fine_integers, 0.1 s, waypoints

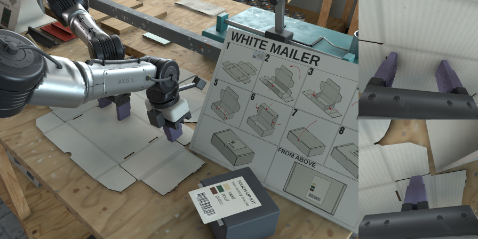R 558 -77 33, 20 3 -98, 80 -58 14, 0. L 374 31 15, 0 0 -100, 81 -59 0, 72. Base. Camera 660 -738 604, -11 78 -62, 99 13 0
55789,-7682,3305,27242,14000,2944,0,37429,3090,1491,28018,14180,7,7170,0,0,0

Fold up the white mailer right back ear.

54132,-8669,2727,27964,14121,849,0,37142,3306,1008,28030,14182,6,7210,13,10,5
